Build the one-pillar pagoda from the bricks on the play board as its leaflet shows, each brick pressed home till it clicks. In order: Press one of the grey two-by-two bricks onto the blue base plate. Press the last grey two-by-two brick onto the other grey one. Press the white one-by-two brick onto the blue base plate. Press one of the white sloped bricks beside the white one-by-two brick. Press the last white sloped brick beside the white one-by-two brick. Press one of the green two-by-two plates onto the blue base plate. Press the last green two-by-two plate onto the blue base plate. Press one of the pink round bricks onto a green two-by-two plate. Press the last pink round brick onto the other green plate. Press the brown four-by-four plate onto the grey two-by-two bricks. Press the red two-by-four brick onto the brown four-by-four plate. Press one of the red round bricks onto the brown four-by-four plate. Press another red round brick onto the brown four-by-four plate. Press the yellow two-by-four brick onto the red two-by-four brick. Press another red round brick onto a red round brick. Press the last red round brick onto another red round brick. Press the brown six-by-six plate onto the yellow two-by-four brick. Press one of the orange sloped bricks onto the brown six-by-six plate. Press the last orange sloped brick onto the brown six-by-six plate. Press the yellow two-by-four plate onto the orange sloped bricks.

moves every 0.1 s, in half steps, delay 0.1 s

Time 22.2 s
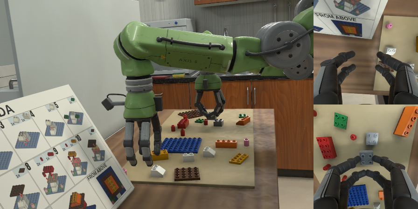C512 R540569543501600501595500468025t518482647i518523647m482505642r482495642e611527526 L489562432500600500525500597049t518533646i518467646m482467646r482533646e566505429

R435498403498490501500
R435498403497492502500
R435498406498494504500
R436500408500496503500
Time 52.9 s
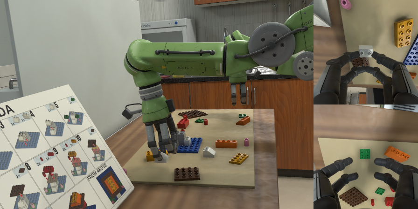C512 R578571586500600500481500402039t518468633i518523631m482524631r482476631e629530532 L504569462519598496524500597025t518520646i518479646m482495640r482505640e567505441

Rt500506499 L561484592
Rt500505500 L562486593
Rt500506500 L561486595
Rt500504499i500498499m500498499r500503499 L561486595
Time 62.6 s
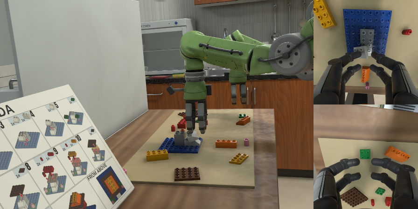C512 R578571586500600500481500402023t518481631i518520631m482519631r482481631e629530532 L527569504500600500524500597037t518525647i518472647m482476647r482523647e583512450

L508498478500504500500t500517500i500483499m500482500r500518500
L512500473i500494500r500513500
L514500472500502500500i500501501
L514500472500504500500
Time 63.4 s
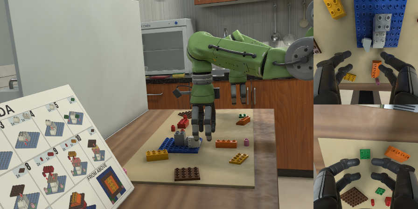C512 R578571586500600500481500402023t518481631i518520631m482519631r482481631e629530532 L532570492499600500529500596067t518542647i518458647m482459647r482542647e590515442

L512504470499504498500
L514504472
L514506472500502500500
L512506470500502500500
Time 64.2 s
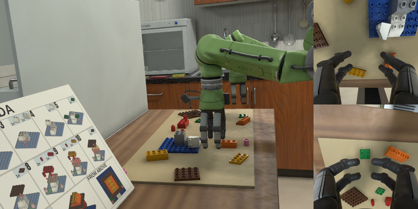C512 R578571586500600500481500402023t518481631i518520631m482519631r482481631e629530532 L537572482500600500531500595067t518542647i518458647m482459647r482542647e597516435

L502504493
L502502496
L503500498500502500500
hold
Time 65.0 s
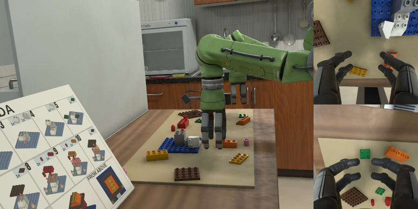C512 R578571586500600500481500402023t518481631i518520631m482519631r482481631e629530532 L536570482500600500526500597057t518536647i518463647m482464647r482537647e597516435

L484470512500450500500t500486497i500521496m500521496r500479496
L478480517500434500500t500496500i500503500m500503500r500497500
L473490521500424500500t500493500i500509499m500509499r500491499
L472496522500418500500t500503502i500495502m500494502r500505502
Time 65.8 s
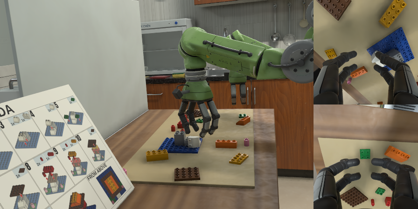C512 R578571586500600500481500402023t518481631i518520631m482519631r482481631e629530532 L524566492501600500421501562043t518530646i518471647m482470647r482529647e585516444

L481504515501442502500
L487508510501460502500
L494508505500476500500
L498506501500488500500
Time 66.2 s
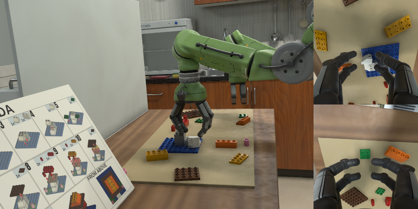C512 R578571586500600500481500402023t518481631i518520631m482519631r482481631e629530532 L522568494500600500408501538043t518530646i518471647m482470647r482529647e582517447

hold
hold
hold
L501504494512500496500
L499510493524500492500
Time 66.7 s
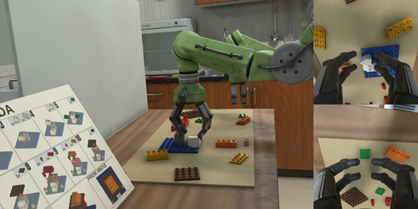C512 R578571586500600500481500402023t518481631i518520631m482519631r482481631e629530532 L522569494502600503407500538043t518530646i518471647m482470647r482529647e582517446

L499518493527500489500
L501522494525500490500
L500520497516500495500
L500516497
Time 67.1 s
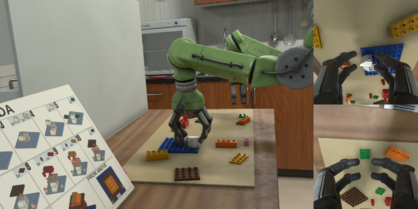C512 R578571586500600500481500402023t518481631i518520631m482519631r482481631e629530532 L521573493508598519407500538043t518530646i518471647m482470647r482529647e582520442

L502514499
L502510499
L502506499
hold
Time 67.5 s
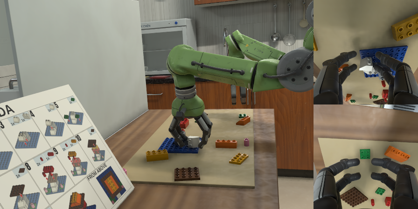C512 R578571586500600500481500402023t518481631i518520631m482519631r482481631e629530532 L521576494508598520407500538043t518530646i518471647m482470647r482529647e583521442

hold
hold
L502500499t500495500i500506500m500506500r500494500
Lt500490500i500512500m500512500r500489500
L502500499t500489500i500513500m500512500r500488500
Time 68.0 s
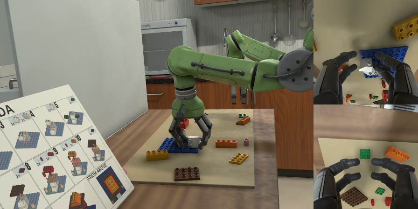C512 R578571586500600500481500402023t518481631i518520631m482519631r482481631e629530532 L521576494508598520407500538033t518525646i518476647m482475647r482525647e583521442

Lt500489501i500513500m500513500r500488500
Lt500490500i500506499m500500499r500500499
Lt500495500i500506500r500501499
Lt500499499i500503499m500508497r500493498
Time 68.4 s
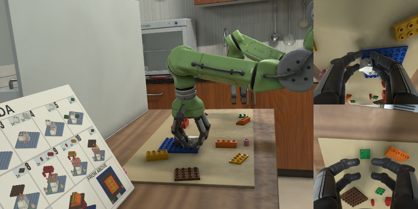C512 R578571586500600500481500402023t518481631i518520631m482519631r482481631e629530532 L521576494508598520407500538009t518513647i518487647m482477647r482523647e583521442

Lt500498498i500507497m500513497r500487497
Lm500513497
hold
L502496499i500501500
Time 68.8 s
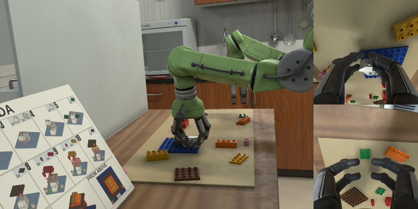C512 R578571586500600500481500402023t518481631i518520631m482519631r482481631e629530532 L521576494508598520407500538001t518511645i518493644m482479647r482522647e583521442

L503490500
L503472498496500501500
L505456491488500504500
L511462481479500509500
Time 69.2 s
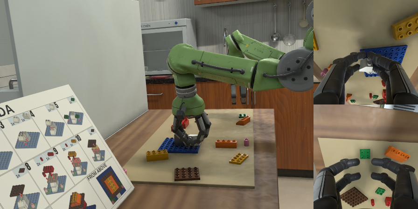C512 R578571586500600500481500402023t518481631i518520631m482519631r482481631e629530532 L522572493507598518407500538001t518511645i518493644m482479647r482522647e583519442

L519478472469500512500
L524486466459498516500
L526490462452498520500
L527492459448498520500
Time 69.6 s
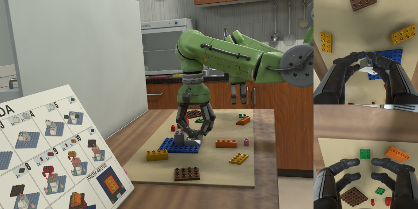C512 R578571586500600500481500402023t518481631i518520631m482519631r482481631e629530532 L525567486496600493407499537001t518511645i518493644m482479647r482522647e588518443

L528494461446500519500
L526496465452500517500
L521498471461498515500
L514512479473498511500
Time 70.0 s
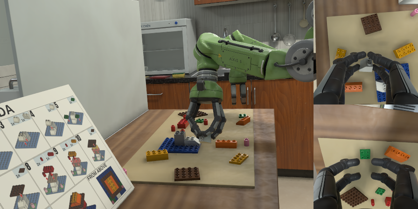C512 R578571586500600500481500402023t518481631i518520631m482519631r482481631e629530532 L531566477482588455407499536001t518511645i518493644m482479647r482522647e591515445

L509526485484500505500
L505536494
L502538496
L502524499
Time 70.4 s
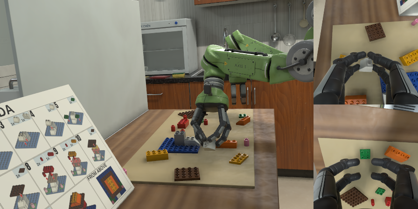C512 R578571586500600500481500402023t518481631i518520631m482519631r482481631e629530532 L532572475480584449407500536001t518511645i518493644m482479647r482522647e591517446

hold
hold
hold
hold
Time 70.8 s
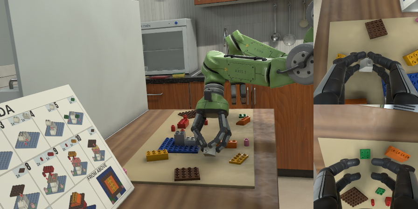C512 R578571586500600500481500402023t518481631i518520631m482519631r482481631e629530532 L532574475480584449407500536001t518511645i518493644m482479647r482522647e592518446

L501508494
L501516494
L502512499
L502506503
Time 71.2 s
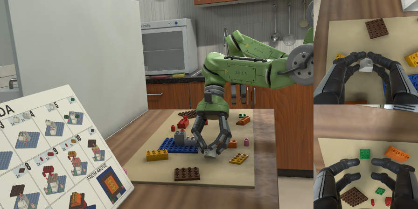C512 R578571586500600500481500402023t518481631i518520631m482519631r482481631e629530532 L532576475481584449407500536001t518511645i518493644m482479647r482522647e592519446

L504506502
L504506502
L502508503
L501508502
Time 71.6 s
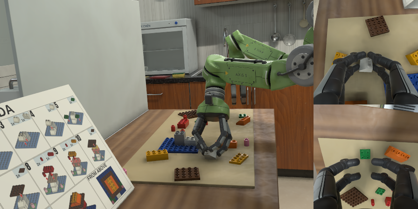C512 R578571586500600500481500402023t518481631i518520631m482519631r482481631e629530532 L532578476480584449407500536001t518511645i518493644m482479647r482522647e591519447

hold
L502502499500500500500
hold
hold
L502500499
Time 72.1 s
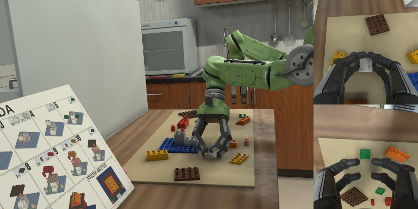C512 R578571586500600500481500402023t518481631i518520631m482519631r482481631e629530532 L532578476480584449407500536001t518511645i518493644m482478647r482521647e591519447

L502498499t500503501i500497501m500509498r500492498
Lt500510502i500487502m500501499r500499499
L500498497t500517502i500479502m500494499r500507499
L500494497t500515501i500481501m500492499r500508499
L502492499m500492499r500508499
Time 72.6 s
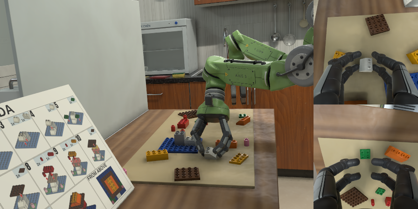C512 R578571586500600500481500402023t518481631i518520631m482519631r482481631e629530532 L532577476480584449407500536035t518526647i518476646m482474647r482526647e591519447

L500488497504500499500m500496500r500504500
L499482496510500497500
L499478493521500491500
L498476491531500488500
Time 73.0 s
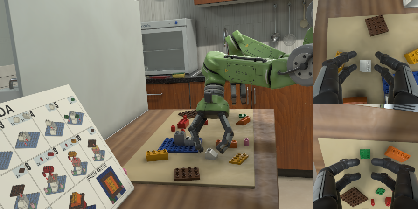C512 R578571586500600500481500402023t518481631i518520631m482519631r482481631e629530532 L532574476483588457407500536043t518529647i518471646m482470647r482530646e592519444

L499478488541500484500
L499478488547500482500
L497482490543500484500
L499488493536500487500
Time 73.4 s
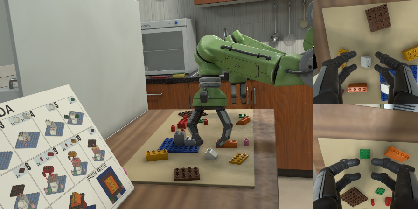C512 R578571586500600500481500402023t518481631i518520631m482519631r482481631e629530532 L532570475495599487407500536043t518530647i518470646m482470647r482530647e595520436

L499496496525500490500
L499500496515500493500
hold
hold
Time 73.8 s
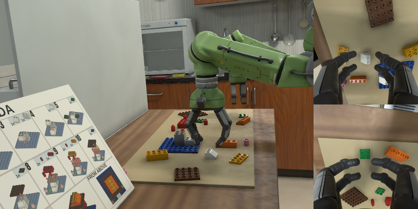C512 R578571586500600500481500402023t518481631i518520631m482519631r482481631e629530532 L532570475500600500407500536043t518530647i518470646m482470647r482530647e596520434

hold
hold
L503500498
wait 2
L502500499
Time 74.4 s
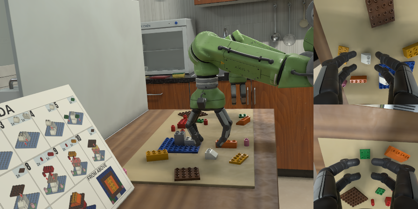C512 R578571586500600500481500402023t518481631i518520631m482519631r482481631e629530532 L532570475500600500407500536043t518530647i518470646m482470647r482530647e596521434

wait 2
L502498499500508500500t500506500i500494500m500495500r500505500
L504500499500518500500t500511500i500489500m500489500r500510500
L507502499500534500500t500511500i500489500m500489500r500510500
L508502501500552500500r500507500
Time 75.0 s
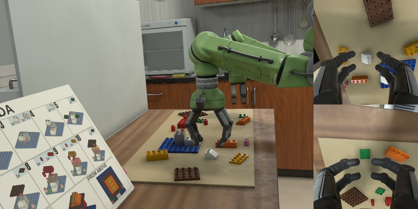C512 R578571586500600500481500402023t518481631i518520631m482519631r482481631e629530532 L533570475500600500413500549061t518539647i518462646m482461647r482538647e597520434

L508502504500568500500
L511502504500580500500
L512504503500586500500
L511504501502586499500
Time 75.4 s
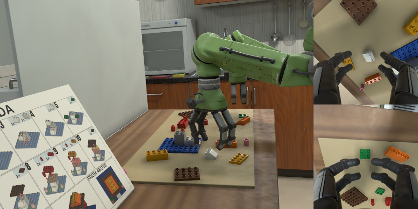C512 R578571586500600500481500402023t518481631i518520631m482519631r482481631e629530532 L535571476500600500455500589067t518542647i518459646m482458647r482541647e598519433

L511506501502586499500
L511504504501584502500
L510504503501572502500
L508504501500560500500
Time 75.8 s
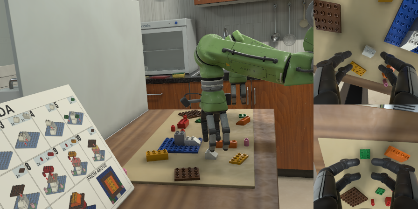C512 R578571586500600500481500402023t518481631i518520631m482519631r482481631e629530532 L536572477500600500508500600067t518542647i518459646m482458647r482541647e599517432

L506504501500542500500
L504502499500524500500
L502500499500512500500
hold
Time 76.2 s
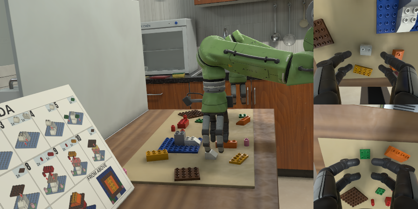C512 R578571586500600500481500402023t518481631i518520631m482519631r482481631e629530532 L537573477500600500536500593067t518542647i518459646m482458647r482541647e600517432

L502498499
hold
hold
hold
L500518497t500494500i500506500m500506500r500494500
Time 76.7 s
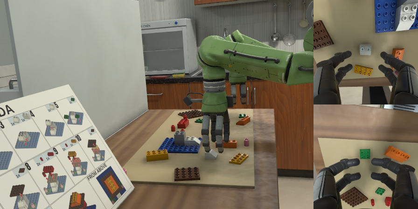C512 R578571586500600500481500402023t518481631i518520631m482519631r482481631e629530532 L537573477500600500536500593067t518542647i518459646m482458647r482541647e600517432

L500534497t500489500i500511500m500511500r500489500
L500528497t500488500i500512500m500512500r500488500
L500516497t500488500i500512500m500512500r500488500
Lt500488500i500512500m500512500r500488500
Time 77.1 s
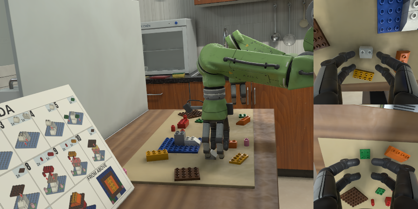C512 R578571586500600500481500402023t518481631i518520631m482519631r482481631e629530532 L537579477500600500536500593041t518528647i518471646m482471647r482529647e600519432

Lt500487500i500512500m500512500r500488500
Lt500495500
Lt500492497i500511496m500510496r500490496
L502500499t500482491i500527488m500523489r500477489
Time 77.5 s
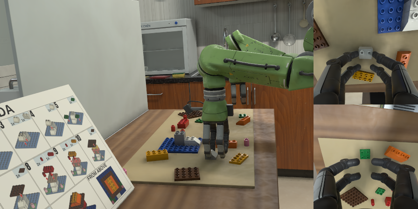C512 R578571586500600500481500402023t518481631i518520631m482519631r482481631e629530532 L537579477500600500536500593027t518521647i518478647m482483646r482517646e600519432

Lt500472485i500539478m500533480r500467480
L502496499m500526485r500475485
L502492499t500470485i500541477m500523487r500477487
L502484499t500471486r500478487
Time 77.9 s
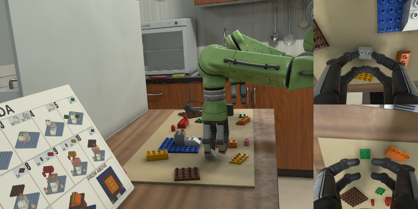C512 R578571586500600500481500402023t518481631i518520631m482519631r482481631e629530532 L537578477500600500536500593025t518519646i518478646m482495640r482505640e600518432

L500476500i500542477
L498474507502498499500
L493474518
L485476537500496500500
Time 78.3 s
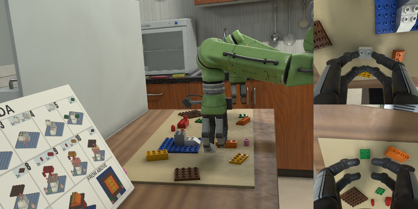C512 R578571586500600500481500402023t518481631i518520631m482519631r482481631e629530532 L536573479500600501535499594024t518519646i518478646m482495641r482505641e598517433

L477476556500494500500
L472478572500492500500
L470480582500490500500
L472488578500490500500
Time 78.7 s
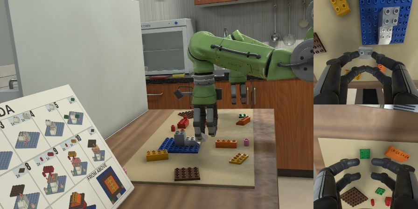C512 R578571586500600500481500402023t518481631i518520631m482519631r482481631e629530532 L530569494501600500530500595024t518519646i518478646m482495641r482505641e588514444

L476494564501490502500
L485502542501492502500
L490508523
L496506508503498500500
